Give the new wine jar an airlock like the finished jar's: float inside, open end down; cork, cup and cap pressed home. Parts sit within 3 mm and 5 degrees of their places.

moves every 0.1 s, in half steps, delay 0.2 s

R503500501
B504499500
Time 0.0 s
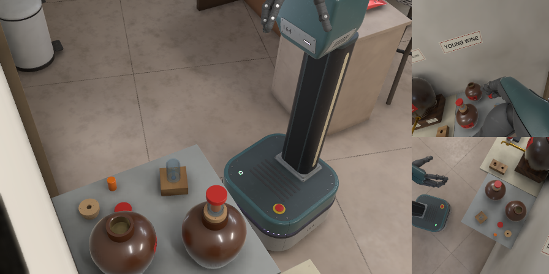C549 R552646454500564423400500500096t515488623i521606624m504606625r487607622l472604602e516616544

B514497500
B528495500
B540493500
B548491500
B550490500
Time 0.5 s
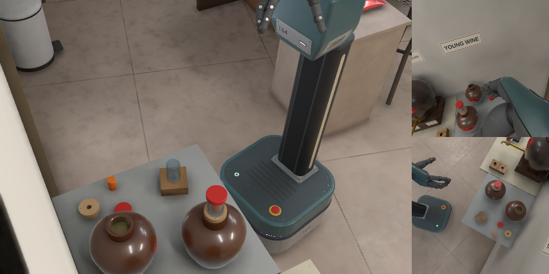C549 R547646451500564423400500500096t515488623i521606624m504606625r487607622l472604602e511616541

B547491500
B539493499
B527495499
B513497500
hold
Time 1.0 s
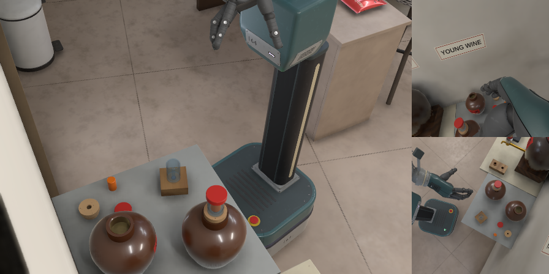C549 R525646439501564423400500500096t515488623i521606624m504606625r487607622l472604602e490616530

hold
hold
hold
hold
hold
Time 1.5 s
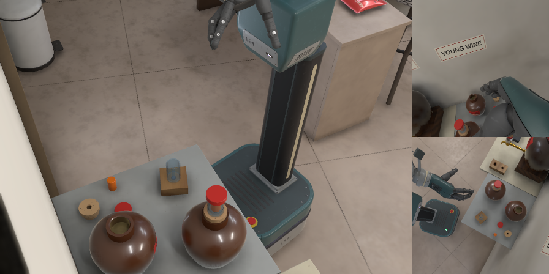C549 R525646439500564423400500499096t515488623i521606624m504606625r487607622l472604602e488616529

hold
hold
hold
hold
hold
Ri498500500m500487500r500495501
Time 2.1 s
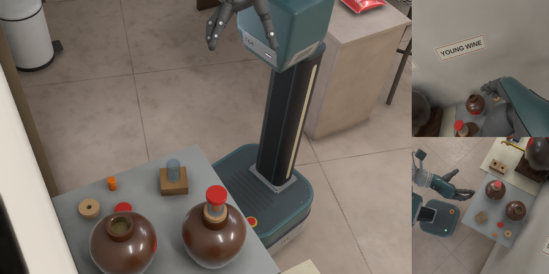C549 R524646438500564423400500500096t515488623i521606624m504606625r487607622l472604602e487616528

Ri496500500m500461491r500472499l501485506
Ri495500500m501444468r501440477l505454502
Rm502455454r502442452l507437477
Ri498500500m502478461r505468448l506454454
Rm501495480r502494469l504483458
Rr500500490l500500480
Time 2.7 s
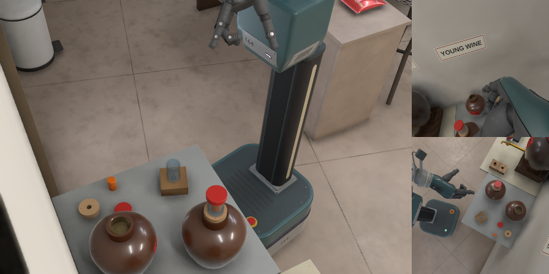C549 R524646438500564423400500500074t515488623i516604624m505549595r489547598l474556603e487616528

Rr500500498l500502495
R497504499t500504501i500496501r500500498l501501498
R486518497500498500500t500510501i500490501r500500499
R472534495t500512501i500489501
R456554491500496500500t500513500i500487500
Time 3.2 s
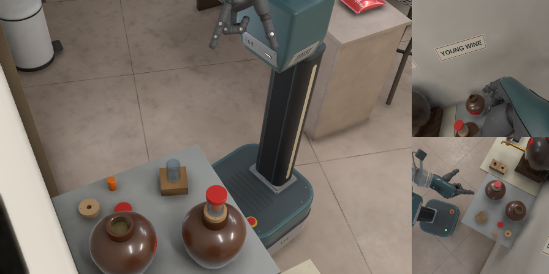C549 R524646438500564423400500500071t515489623i515604624m506544575r490540567l478539561e487616528

R443568488500494500500t500504501i500495501
R432578486500492500500t501523499i501476499m500500498r500501498l500500498
R429582485500490500500t500504500i500497500m500500499r500501500l500500499
R431584487500490500500t501520498i501481498m500500499r500500499l500500499
R431584487500490500500t499493500i499509500m500500501r500500501l500500501
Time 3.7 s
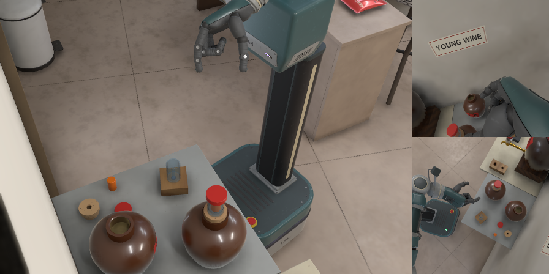C549 R512660435504564423400500495043t515507625i516585626m506544574r490540566l479539560e476623529

R429582485500490500500
R429582485501488502500e445556518
R429582485501488502500e449556520
R431584487500488500500e451560521
R429584485500488500500
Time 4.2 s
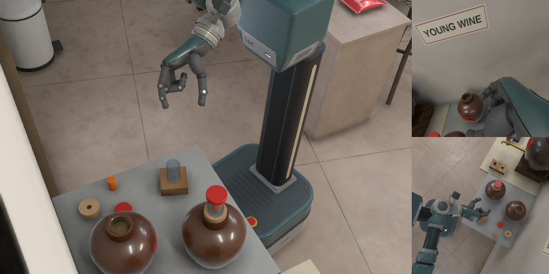C549 R493681431511564424401500486041t515509625i515585626m506544574r490541566l479539560e460637532

R429582485500488500500
R430582482500488500500
R431584484500488500500
R429584485498488501500e472562519
R429582485498488501500
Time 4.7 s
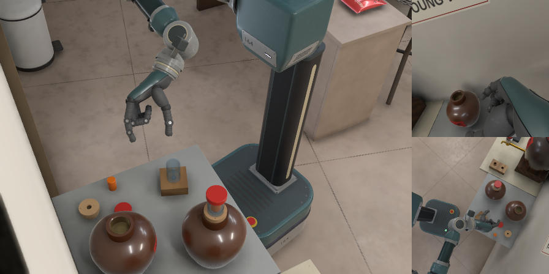C549 R475702427519564426403500475043t515507625i515586626m506544574r490541566l479539560e449653537

R431582484500490500500
R431582484500490500500
R429584485500490500500
R431584487500490500500
R432584486500492500500
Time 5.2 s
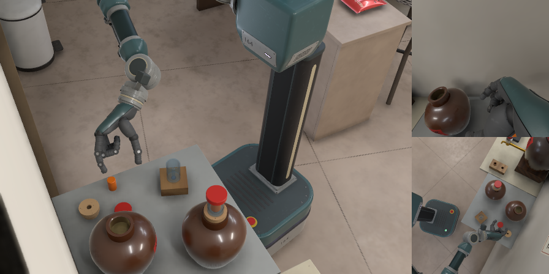C549 R457723423527564428406500465043t515507625i515586626m506544574r490541566l479539560e443668541

R437580485498492501500
R445572487498494501500e497572495
R456560491501496502500e499570496
R469546494500498500500
R482530495
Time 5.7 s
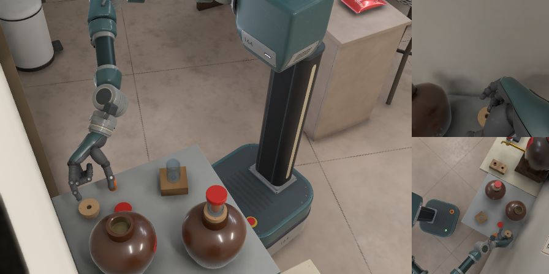C549 R440744419533564431410500457043t515507625i515586626m506544574r490541566l479539560e441684540

hold
R500504500501500502500
hold
hold
hold
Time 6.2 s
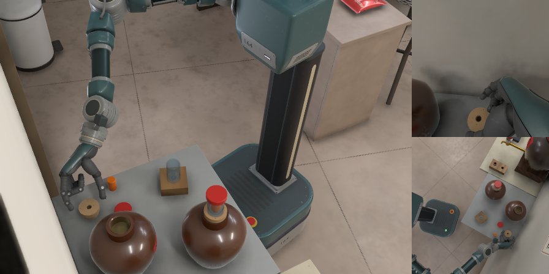C549 R435751418534564431410500456043t515507625i515586626m506544574r490541566l479539560e441692540

hold
R504498499
R506498498
hold
R504498499
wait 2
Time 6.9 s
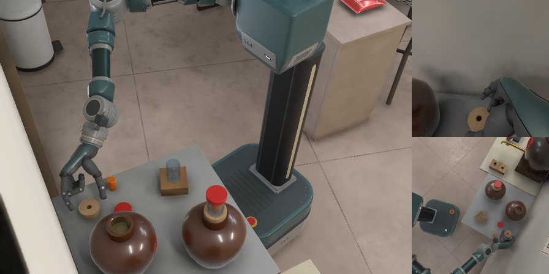C549 R436751418533565431410500456043t515507625i515586626m506544574r490541566l479539560e441692539

R503508501
R504518499
R505526497e503538498
R503524498t500502500i500498500e503542505
R503520501t500504500i500496500
R503510501i500496500
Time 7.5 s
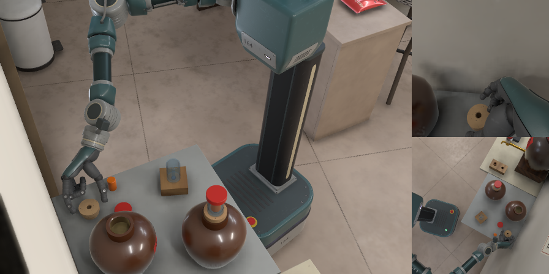C549 R436755418533565431410500456043t515507625i515586626m506544574r490541566l479539560e441695539

Rt500503500i500497500
Ri500497500
R502500499t501508499i501491499m500500498r500500498l500500498
Rt500502500i500496500m500499500r500499500l500499500
R503500501t500504500i500495500
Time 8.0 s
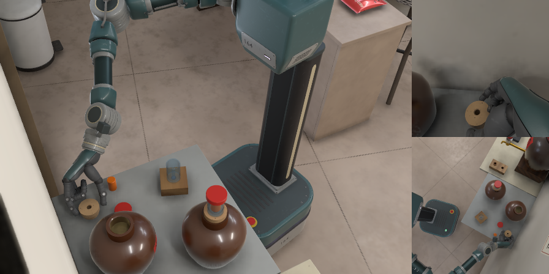C549 R436757418533565431410500456035t515512625i515580626m506544574r490541566l479539560e442699540

Rm500500501r500500501l500500501
Rt501511498i501489498m500500498r500501498l501501498
Rt502518497i502483497m500500497r500500497
Rt501520496i502481496m500500497r500500497l501500497
R503490501t501521496i502479495m500500497r500500497l500500497
R503472501m500500497r500500497
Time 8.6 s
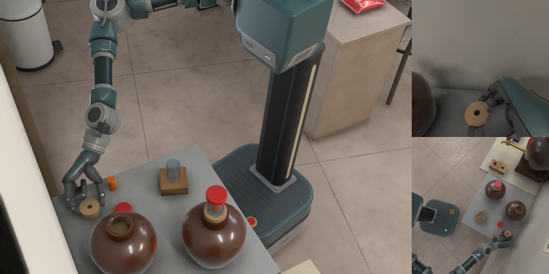C549 R436757418533565431410500456028t515517624i515575625m506543572r490540564l479539558e442699540

R503446498m500500497r500500497l500500498
R506420494t502521496m500500497r500500497l501501498
R511400488
R518390480m500500497r500501497l500501498
R529390471
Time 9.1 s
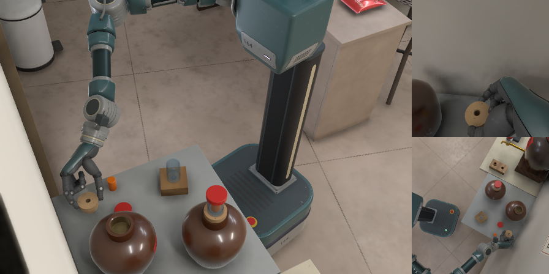C549 R436748417533564431410500456027t515517624i515574625m506543568r491540560l479540554e441692540

R535394459
R545404448m500501498r499501499l500501499e524430453
R549412438e530438441
R558428429e535456430
R567446421m500501499r500501499l500500499e540470424
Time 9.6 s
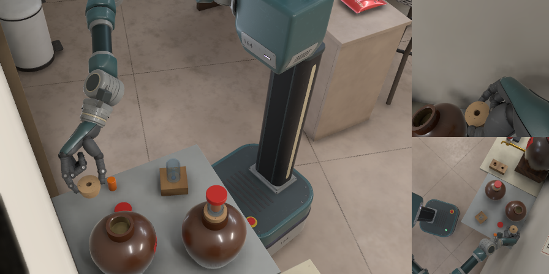C549 R443722409533564431410500456027t515517624i515574625m506544564r490541557l479541552e444673534

R569470420
R562492424
R548514443
R530526465
R516524484
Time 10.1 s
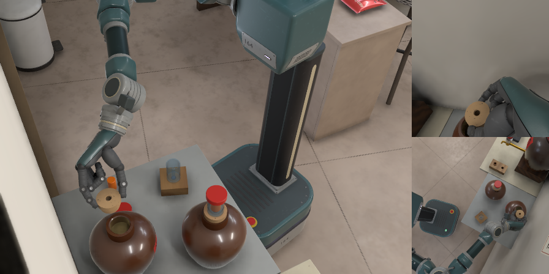C549 R458710390533565432410500456028t515517624i515574625m506545563r490542556l478542551e454667516

hold
hold
hold
hold
R501508502
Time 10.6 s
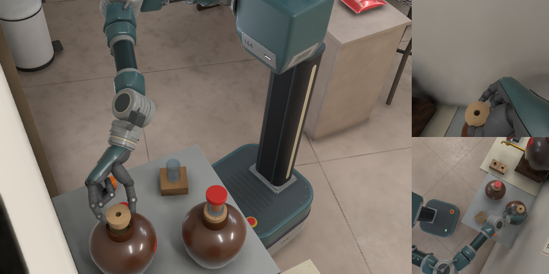C549 R462714386533564431410500456028t515517624i515574625m506545563r490542556l478542551e456670511

R500516500
R502520499501500502500
R503516501
R504514502
R503516501
R503518501
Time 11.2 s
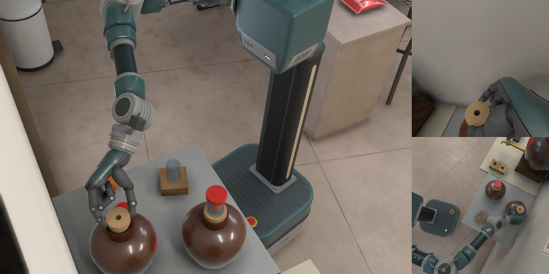C549 R462718385533565432410500456028t515517624i515574625m506545563r490542556l478542551e456672510

R503518501
hold
R503502501
hold
hold
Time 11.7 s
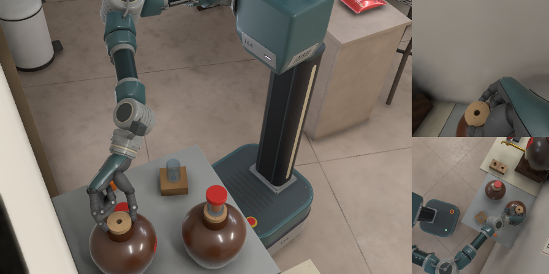C549 R462722386533565431410499456028t515517624i515574625m506545563r490542556l478542551e456674510

hold
Rt501516497i502485497r500501500
Rt500505499i500495499r500501500
Rt500499500i500501500r500499500
Rt500499500i500501500r500499500
Rt500498500i500502500
Rt500498500i500502500
Rt500495500i500506500m500499502r500500501l500499501
Rt500496500m500499505r500499502
Rt500498500m500500506r500499506l500499504
Rm500500506r500499504
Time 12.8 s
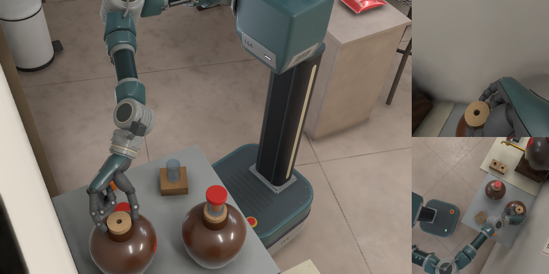C549 R462722386533565432410500456036t515512624i515580625m506544564r490542556l478541551e456674510

R503496501t500498500i500502500m500500506l501499506
R503480501i500503500m500499505r500500502l501500503
R506464506500502500500l500500503
R518460534500508500500r500500502l500500502e491468523
R535472566500514500500r500500502e481470540
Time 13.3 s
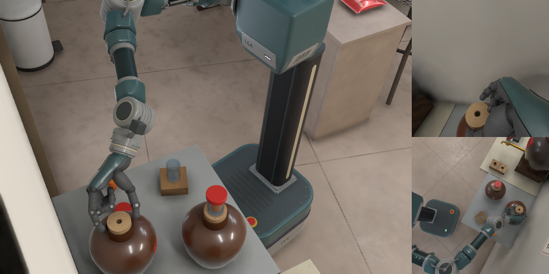C549 R462719386533565431410500457040t515509624i515585625m506544573r490541562l479540557e456674510

R546492592498522501500r500500502e475482548
R552512602497528499500t500503500i500496500r500500503l501499501e478496542
R555528606497532499500i500497500r500500502e483504528
R555532603497532499500t500509500i500491500m500500499r500500499l500500499
R557538602498534501500t500503500i500497500m500500501r499500500l500501500
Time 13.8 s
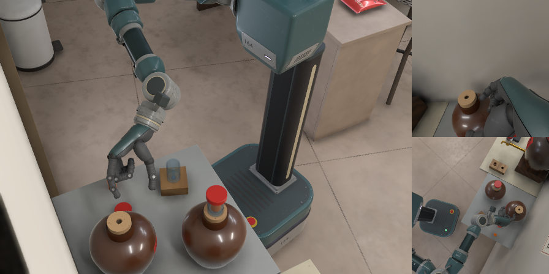C549 R470716405521564426404499472039t515510624i515583625m506543574r490540566l479539560e451668519

R556544600500536500500t500506500i500492500m500500499l500500499
R555548598499534498500t500499500i500502500m500500501r500500501l500500501
R551552596499532498500
R546556585498528501500
R540556570500522500500i500501500
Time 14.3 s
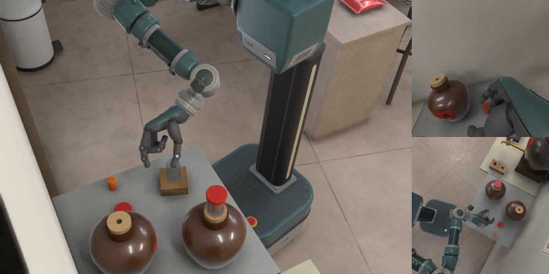C549 R482726430499562422400500501030t515516624i515577625m506543574r490540566l478539560e451672519

R528550544500514500500e514532471
R515538526500508500500e511524481
R508522512e506518491
Re502512499
hold
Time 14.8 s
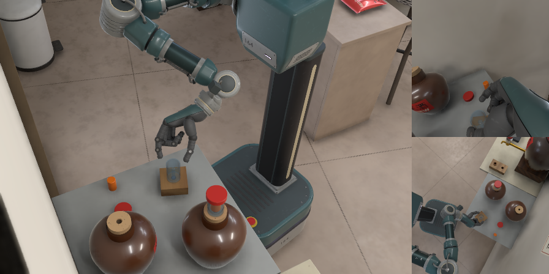C549 R488738443488561422401500515033t515514624i515580625m506543574r490540566l478539560e453680512

hold
hold
R501512494500502500500
R499524488
R501532487
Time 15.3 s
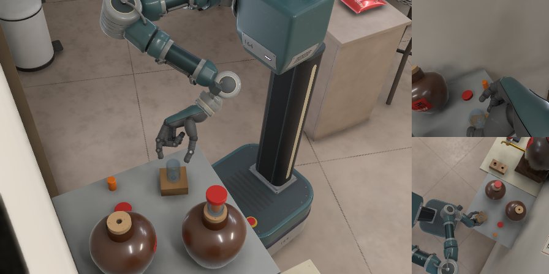C549 R488738443488561422401500515033t515514624i515580625m506543574r490540566l478539560e454682512

R502530492t500503500i500497500
R503522498t500505500i500495500
R503514501i500495500
Rt500504500i500496500m500500499l501500499
Rt500501500i500499500m500501500l501500500
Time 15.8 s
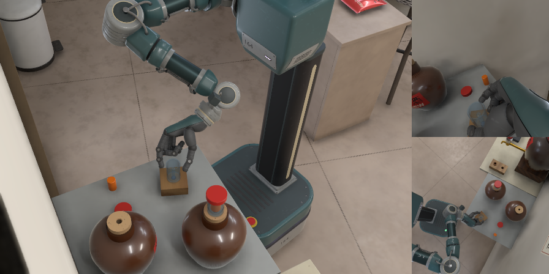C549 R488745441487561422401500516028t515517624i515576625m506543574r490540566l478539560e455686510

Rt500502500i500497500m500500499
Rt500507499i500493499m500500498r500500498l500500498
Rt500504500i500496500m500500501r500499500l500499500
Rt500504500i500496500m500500501r500500501l500500501
Rt500501500i500498500r500500501l500500501
Rt500506499i501493499m500500498r500501498l500501498
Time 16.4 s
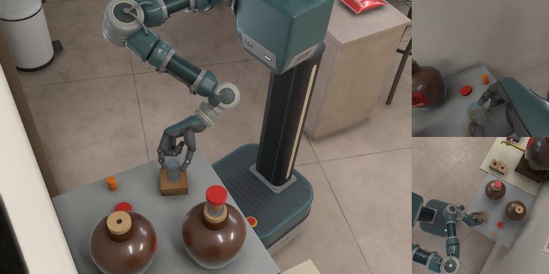C549 R488746441487561422401500516020t515523624i515571625m506543573r490540565l479539559e455687510

Rt500510498i501489498m500500497r500500497
R502484499i501490498m500500497r500500497l501500497
R502456499t501512498i501489498m500500497r500500497l501500498
R499428491500496500500m500500497r500500497l501500498
R494412480500492500500m500500497r500500497l500500498
R483408464500486500500i501488497m500500497r500500497l500500498
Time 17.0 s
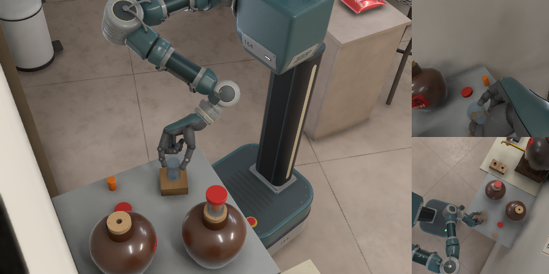C549 R488742441487561422401500516018t515523624i515569625m506543570r490540562l479539557e454684510

R473412446500482500500
R466420431500478500500m500500497r500501497l500501498
R463428424500476500500
R462434419500474500500
R460440416500474500500m500501498r499501499l500501498
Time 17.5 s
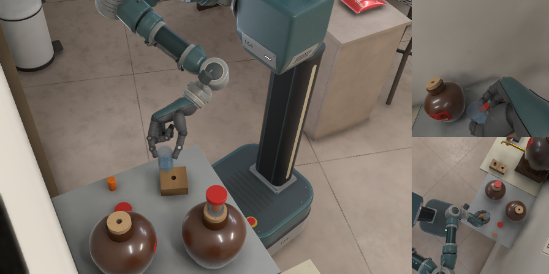C549 R483721431497562421400500504018t515524624i515569625m506543566r491540558l479540554e451670518

R459444414498474501500e500482507
R457448411498474501500
R457454408500476500500m500501499r500501499
R456460407500476500500
R459470412500480500500
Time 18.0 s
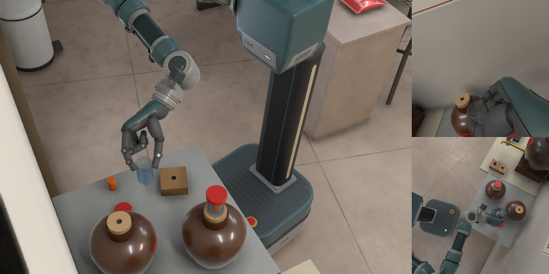C549 R473705409514562423402500482018t515524624i515569625m506544563r490542557l478541551e451664522

R462482419498484501500
R473498436498488501500
R484514458
R493518478500496500500
R499514491
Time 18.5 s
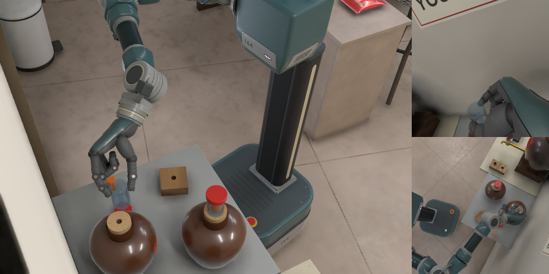C549 R464698389527562426406500466019t515524624i514569625m506545562r490542556l478541551e455666514

hold
hold
R504500502500502500500
hold
hold
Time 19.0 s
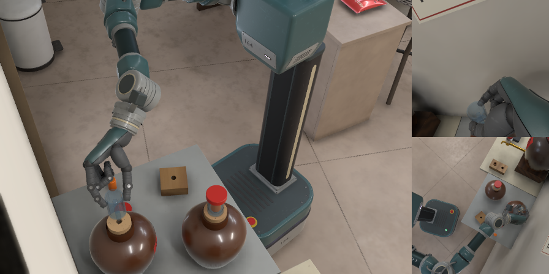C549 R462701386528562426407500464019t515524624i515569625m506545562r490542556l478541551e456668512

R503502501498500501500
R503508501499500503500
R503514501499500503500
R503516501
R503522501
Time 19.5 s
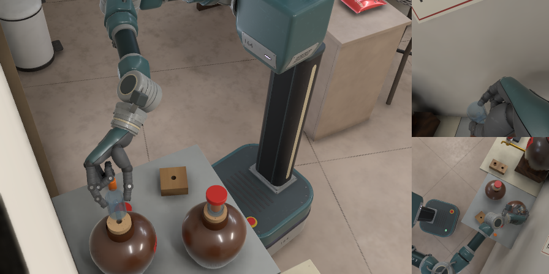C549 R462702386527561426406499465019t515524624i515569625m506545562r490542556l478541551e456668512

R503526501
R503526501
R503520501
R503512501
hold
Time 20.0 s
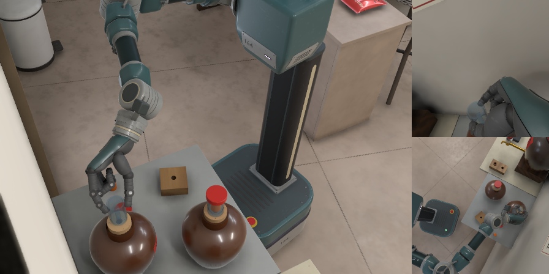C549 R462707386527561426406499465019t515524624i514569625m506545562r490542556l478541551e455671511

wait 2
Rt500506499i501494499
Rt499500500i500499500
Rt500499500i500501500
Rt500499500i500502500
Rt500498500i500502500
Rt500497500i500503500
Rt500496500i500504500m500499504r500500503l500500502
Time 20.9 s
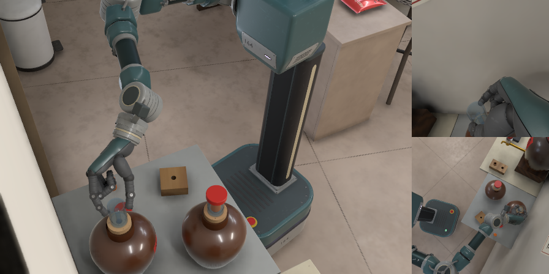C549 R462709386527561426406499465022t515522625i514571625m506545562r490542556l478541551e455672511

Rm500498507r500499504l500499503
Rm500499508r500497504l501498506
Rm500500507r500499505
R503494498505498504500t500496500i500504500m500500505l500500503
R505486497515494512500t500495500i500505500r500500504l500500502e519468485
